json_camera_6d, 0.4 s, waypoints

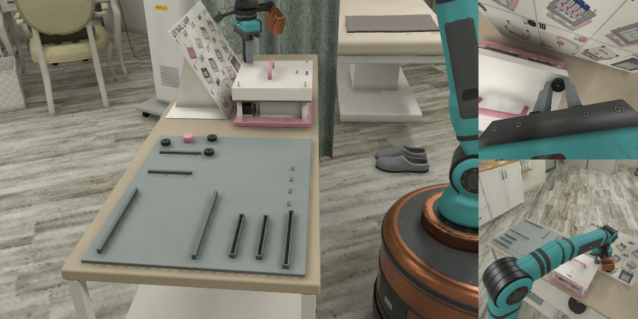R 26 -319 1553, 5 87 49, -35 -44 83, 24. Camera 610, -5 -87 -48
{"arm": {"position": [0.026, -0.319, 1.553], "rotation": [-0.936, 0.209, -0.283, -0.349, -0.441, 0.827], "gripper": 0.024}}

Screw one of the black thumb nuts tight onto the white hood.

{"arm": {"position": [0.027, -0.319, 1.552], "rotation": [-0.941, 0.203, -0.270, -0.334, -0.442, 0.832], "gripper": 0.042}}
